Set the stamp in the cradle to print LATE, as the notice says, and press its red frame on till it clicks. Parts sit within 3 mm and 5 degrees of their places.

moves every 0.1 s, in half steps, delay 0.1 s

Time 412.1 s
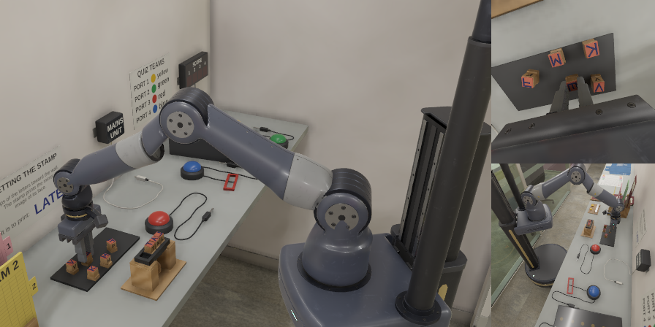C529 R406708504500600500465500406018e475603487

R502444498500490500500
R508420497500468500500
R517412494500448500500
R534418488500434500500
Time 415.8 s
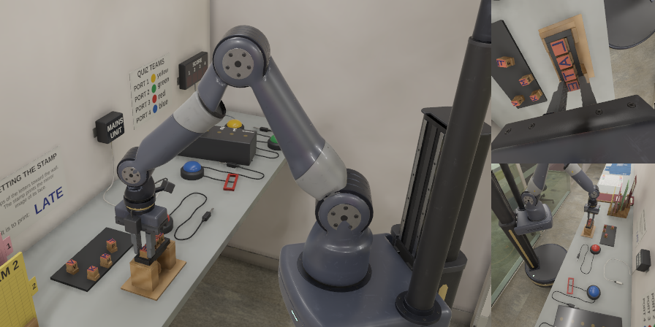C529 R447691487500600501592500461025e502568478

R510444521495508506540
R525444551493520509540
R536458576489528509540
R541476589487532507540
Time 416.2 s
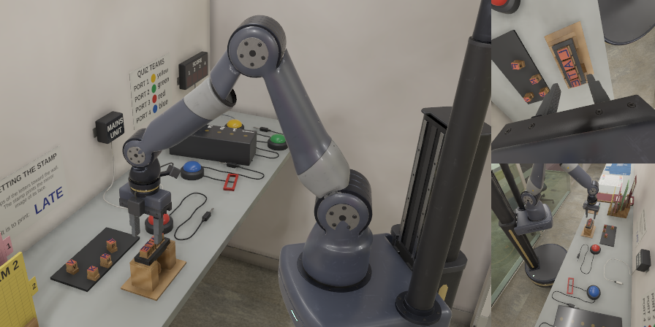C529 R449681492496600497589503454055e510563480

R542488595487534507540
R544494597487536507537
R542498595487536509500
R542498595487536511500
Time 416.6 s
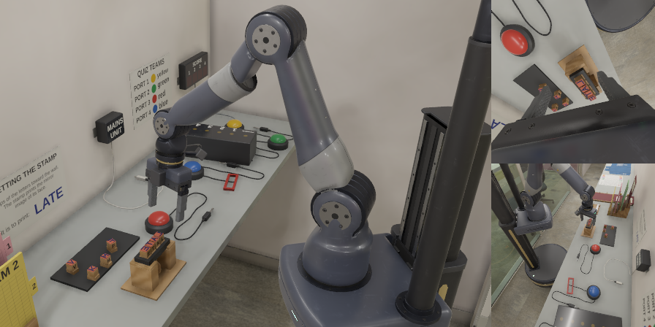C529 R458677513489599489574501433091e518561490

R542500595487534511500
R542500595489534513500
R542500597490534515500
R542498597492534517500
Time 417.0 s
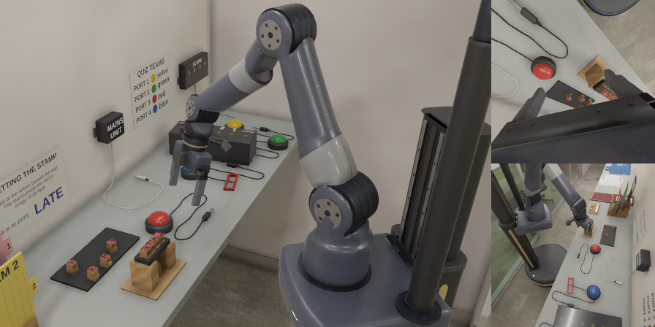C529 R467677534476596484554499416110e524562501

R542500597492534517500
R542500597494532517500
R543500599498530520500
R542498597500528520500
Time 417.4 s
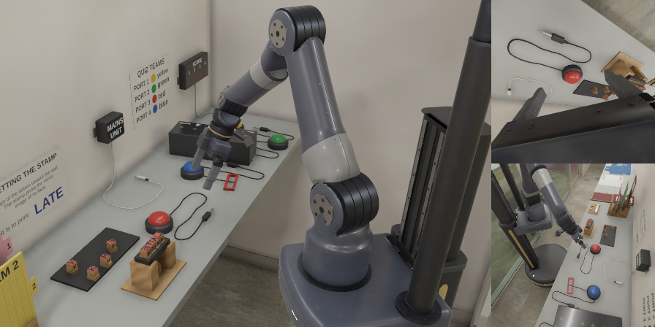C529 R477677556460590486531499405110e530565512

R543500599502528518500
R543500601504528519500
R541504599504524519500
R541512599504522519500
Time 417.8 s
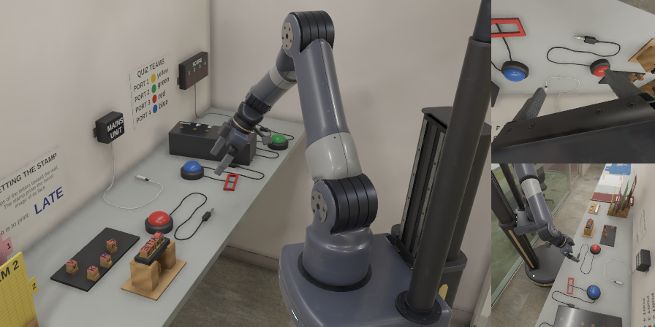C529 R486677578445583496511503401110e537569522

R542528597504522517500
R537542587504520515500
R532560574500516514500
R524580557497514512500
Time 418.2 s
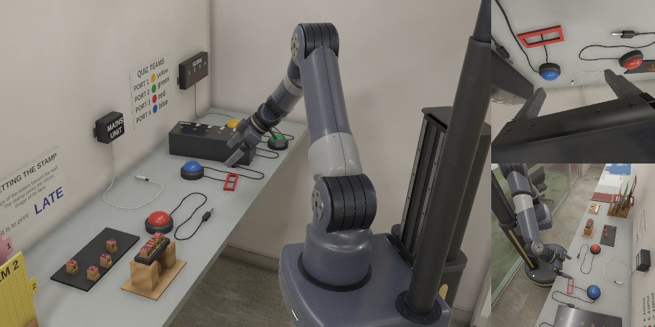C529 R495683599435576508494505400110e543579535

R514582534495510510500
R507572513495506506500
R502546502496504504500
R500520498
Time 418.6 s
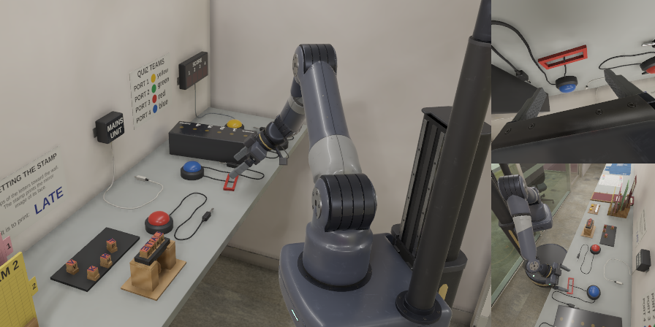C529 R499700607430571510487501401110e546594547

hold
hold
hold
hold
